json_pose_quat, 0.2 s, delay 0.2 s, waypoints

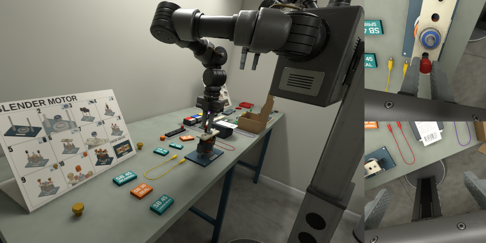R 376 -94 416, 0 0 -100, 0 -100 0, 110. L 345 213 161, 0 0 -100, -98 -19 0, 17. Base. Camera -152 878 447, 66 -68 -32, -68 -72 11
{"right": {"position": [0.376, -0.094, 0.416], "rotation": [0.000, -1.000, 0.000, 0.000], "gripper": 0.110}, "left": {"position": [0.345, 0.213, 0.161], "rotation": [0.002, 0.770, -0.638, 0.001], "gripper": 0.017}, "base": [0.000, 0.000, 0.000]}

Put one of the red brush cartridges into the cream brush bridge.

{"right": {"position": [0.375, -0.094, 0.416]}, "left": {"position": [0.345, 0.213, 0.158], "rotation": [0.000, 0.768, -0.640, 0.001], "gripper": 0.000}, "base": [0.000, 0.000, -0.001]}
